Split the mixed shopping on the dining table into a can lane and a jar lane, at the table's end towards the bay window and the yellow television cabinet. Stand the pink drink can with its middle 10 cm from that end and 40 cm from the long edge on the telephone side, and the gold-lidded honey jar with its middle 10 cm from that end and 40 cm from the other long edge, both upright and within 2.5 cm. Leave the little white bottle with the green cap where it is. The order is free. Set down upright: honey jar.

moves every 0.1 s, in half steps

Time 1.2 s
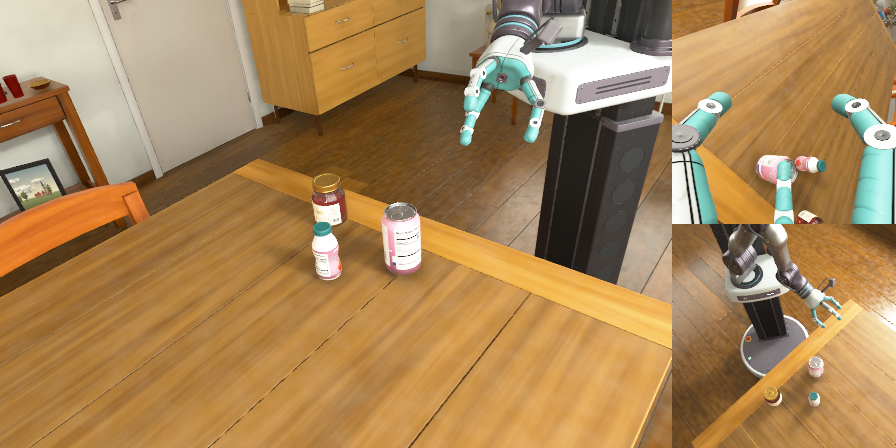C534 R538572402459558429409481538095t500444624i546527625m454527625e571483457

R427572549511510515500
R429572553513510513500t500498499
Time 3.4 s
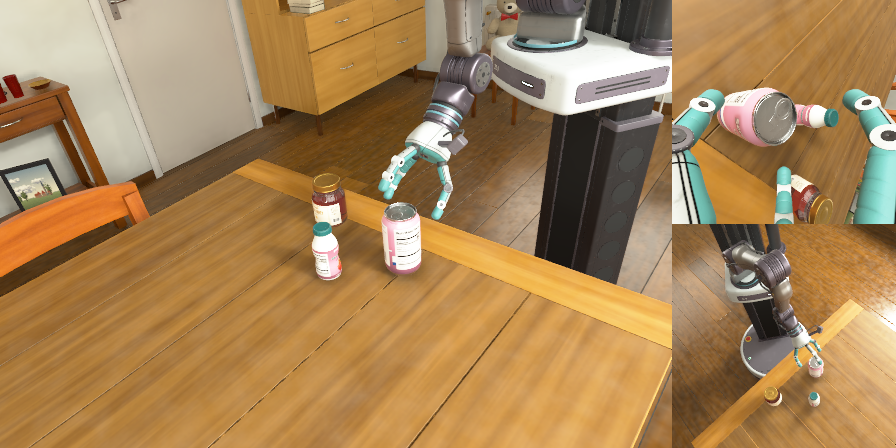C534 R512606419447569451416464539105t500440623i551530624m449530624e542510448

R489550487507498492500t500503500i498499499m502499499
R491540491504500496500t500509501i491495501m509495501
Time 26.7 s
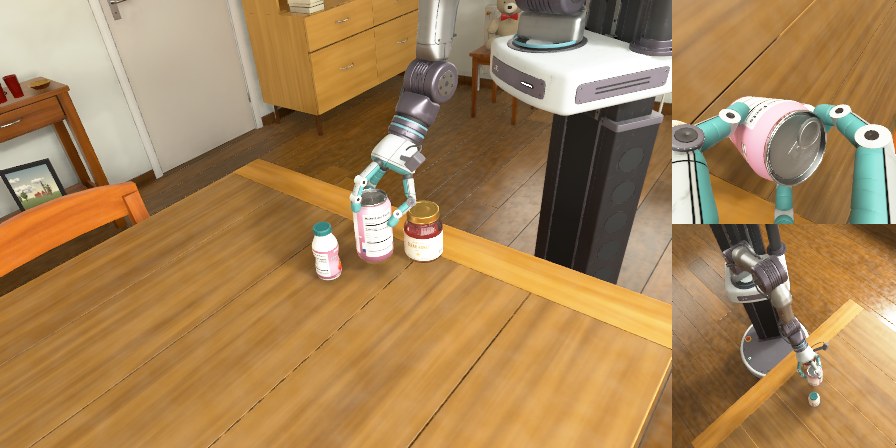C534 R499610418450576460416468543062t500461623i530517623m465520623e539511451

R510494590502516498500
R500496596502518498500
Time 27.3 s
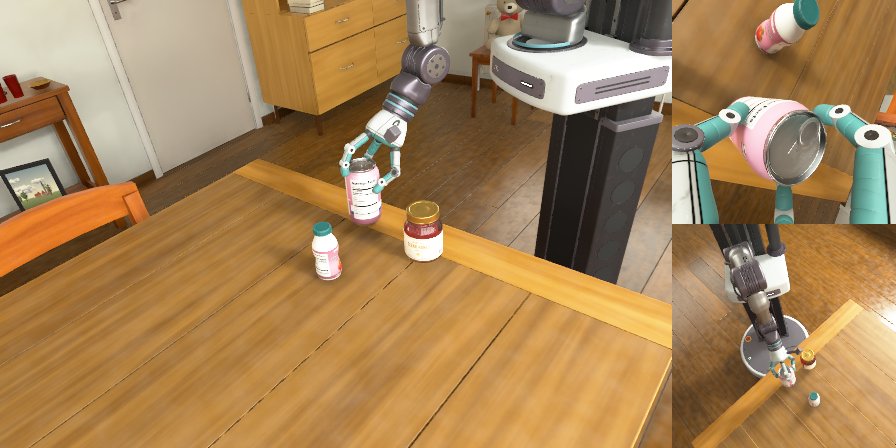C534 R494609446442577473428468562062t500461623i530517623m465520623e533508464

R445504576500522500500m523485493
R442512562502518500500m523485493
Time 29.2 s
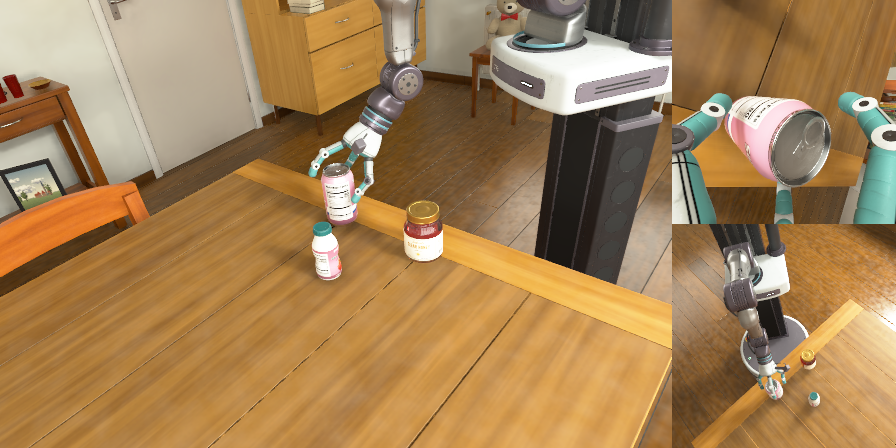C534 R483618457440577481437468571095t500446623i548528623m453527623e525517471

Ri499499500
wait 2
R502496502t500494500i505503500m495503500
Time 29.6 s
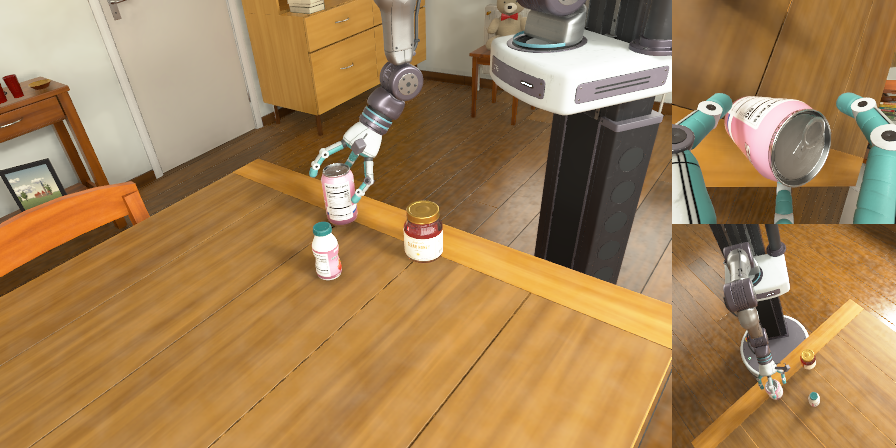C534 R483618457440577481437468571094t500446623i547527623m453527623e525517471

R504482504i505503500
R508464505498500502500
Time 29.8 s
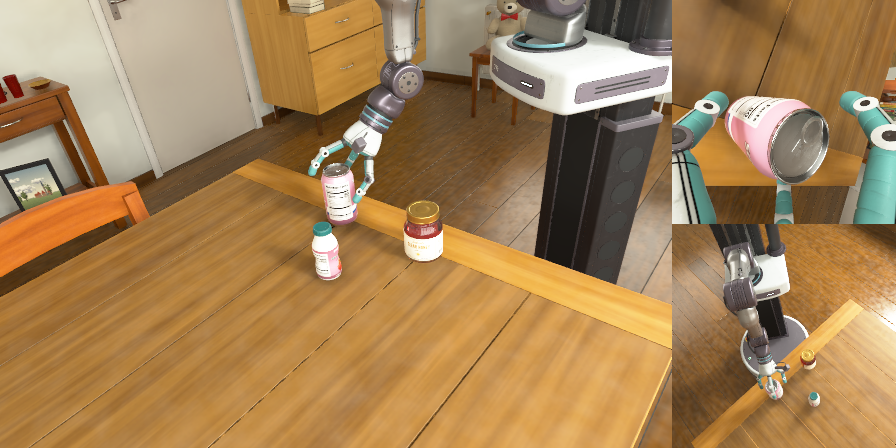C534 R483617458440577481437468570103t500442623i550529623m450529623e525516471

R514448507498500504500
R519438509498500504500t500496500i503502500m496502500
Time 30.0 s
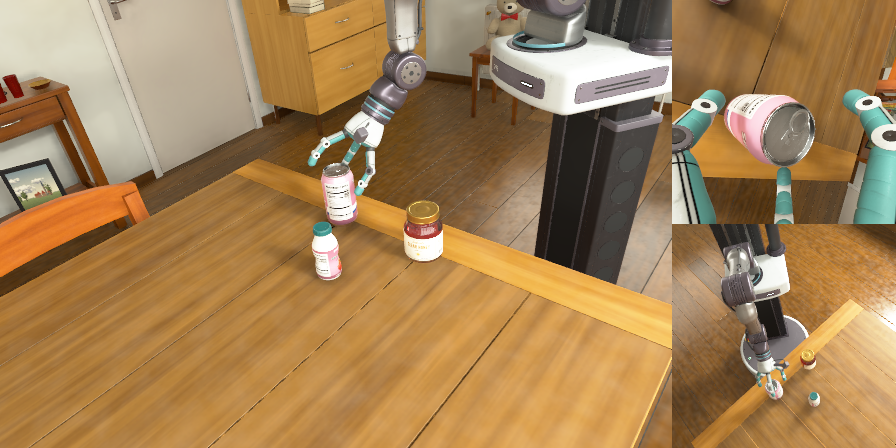C534 R485612458438576480437468571105t500441623i551530623m449530623e528511472

R521432509498500506500t500491500i508505500m492505500
R525432510499500508500
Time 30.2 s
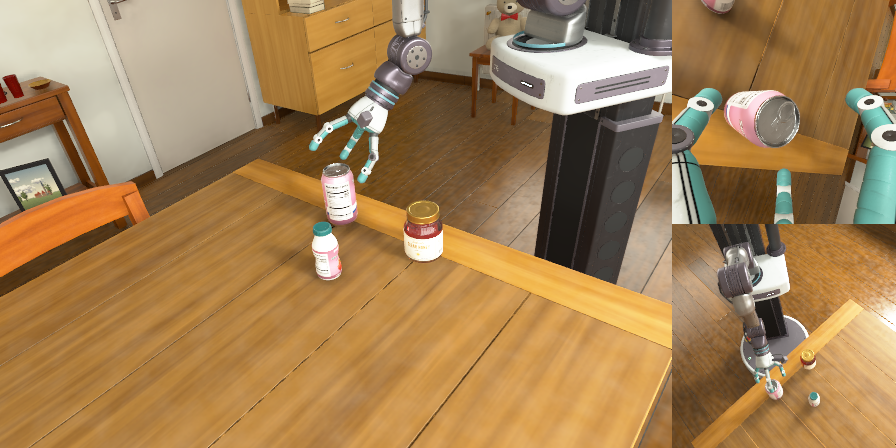C534 R487604459437575480438467571114t500436623i555532623m445532623e531505473

R531440512497500512500t500495500
R535448514495500514500
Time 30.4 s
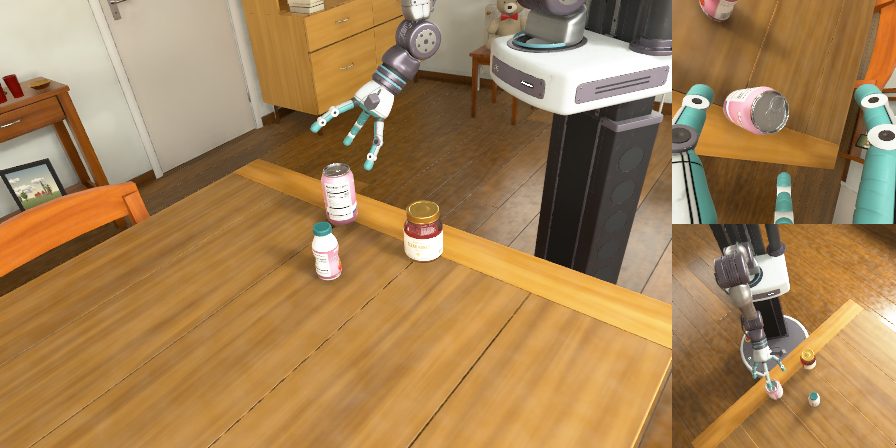C534 R490598460434572479439465571119t500432623i560534623m440534623e535500474

R533460512495500514500
R525472510497500512500
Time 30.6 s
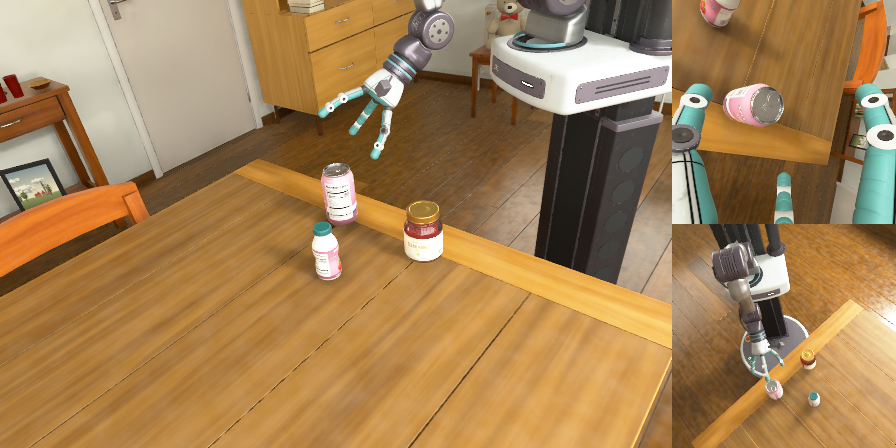C534 R493593461430568478441463572119t500431623i560534623m440534623e537497475

R512486507
R504496504498500502500
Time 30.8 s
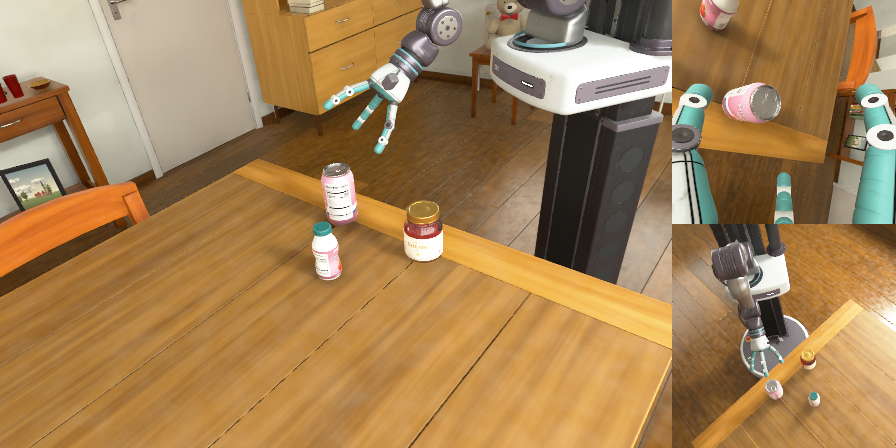C534 R495591461428566477442462572119t500431623i560534623m440534623e538496475

hold
hold
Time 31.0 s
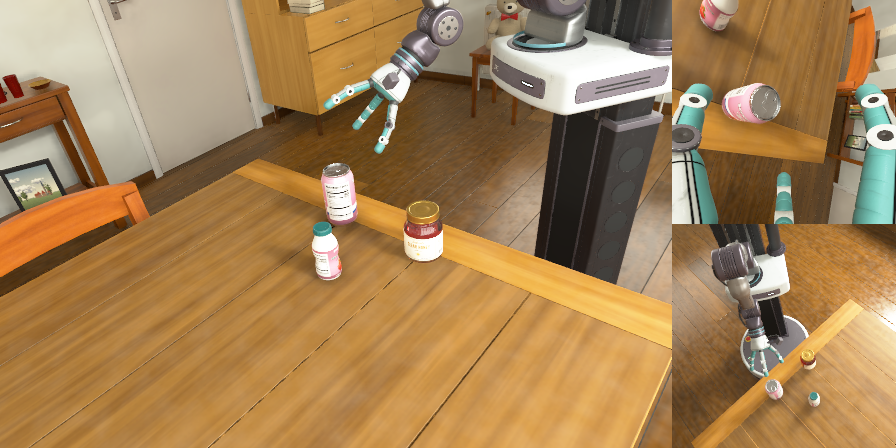C534 R495591461428566477442462572119t500431623i560534623m440534623e537496475

hold
hold
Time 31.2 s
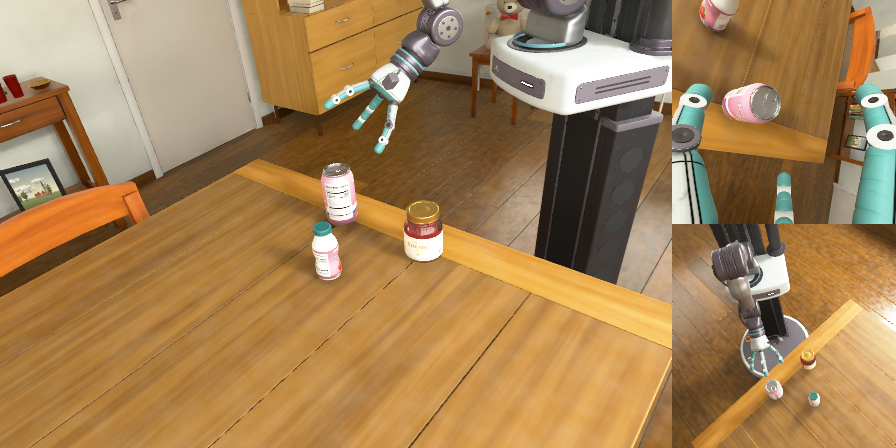C534 R495591461428566477442462572119t500431623i560534623m440534623e537496475

hold
hold
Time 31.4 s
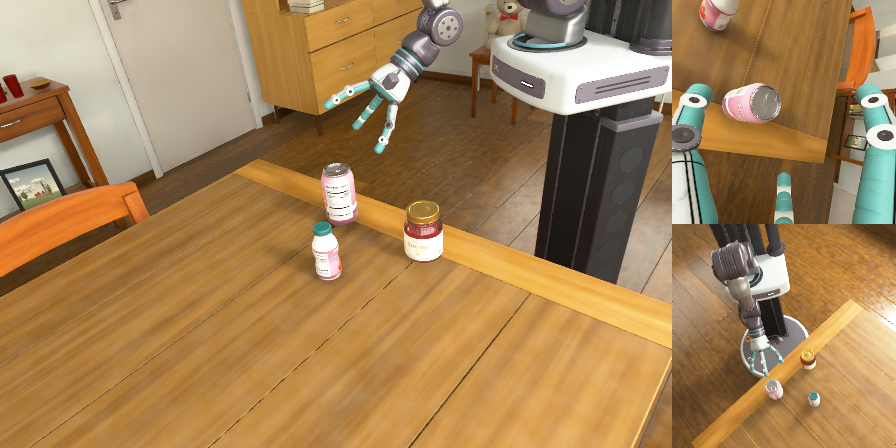C534 R495591461428566477442462572119t500431623i560534623m440534623e537496475

hold
hold
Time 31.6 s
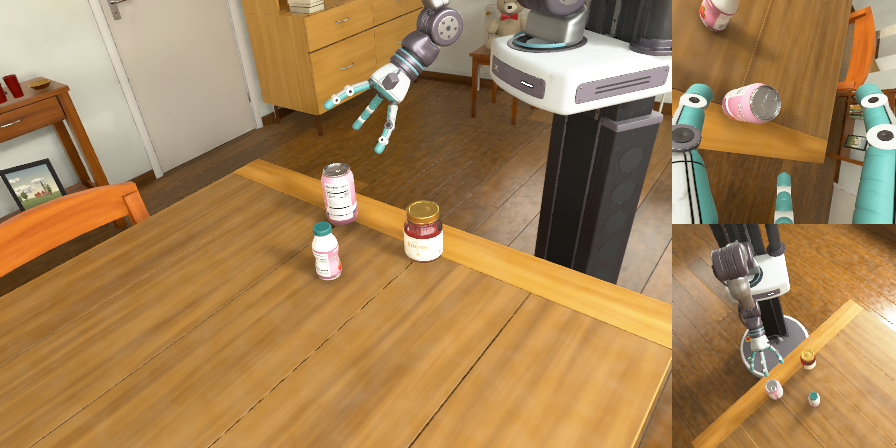C534 R495591461428566477442462572119t500431623i560534623m440534623e537496475

done
